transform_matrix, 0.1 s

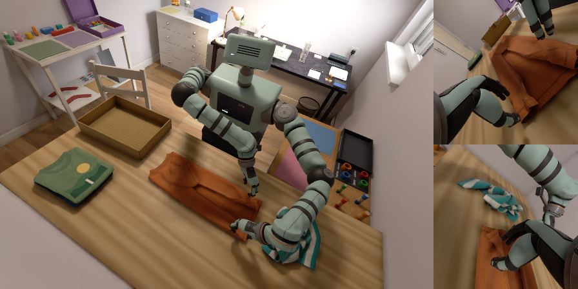R 406 233 72, 0 0 -100, 63 78 0, 39, tips 13 14 105, 18 66 105, 3 65 105. L 570 287 44, 0 0 -100, -1 100 0, 40, tips 12 -13 104, 18 -65 105, 4 -66 105. Base. Camera 873 245 794, -62 -24 -75, -49 86 12
right matrix: -0.776 0.631 -0.003 0.406 0.631 0.776 -0.002 0.233 0.001 -0.003 -1.000 0.072; gripper: 0.039; thumb: 0.013 0.014 0.105; index: 0.018 0.066 0.105; middle: 0.003 0.065 0.105
left matrix: -1.000 -0.005 0.004 0.570 -0.005 1.000 -0.001 0.287 -0.004 -0.001 -1.000 0.044; gripper: 0.040; thumb: 0.012 -0.013 0.104; index: 0.018 -0.065 0.105; middle: 0.004 -0.066 0.105
base: 0.000 0.000 0.000

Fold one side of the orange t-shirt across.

right matrix: -0.851 0.524 -0.003 0.405 0.524 0.851 0.006 0.253 0.006 0.003 -1.000 0.061; gripper: 0.040; thumb: 0.013 0.013 0.105; index: 0.018 0.065 0.105; middle: 0.003 0.066 0.105
left matrix: -1.000 -0.005 0.004 0.570 -0.005 1.000 -0.001 0.286 -0.004 -0.001 -1.000 0.042; thumb: 0.012 -0.014 0.104; index: 0.018 -0.066 0.105
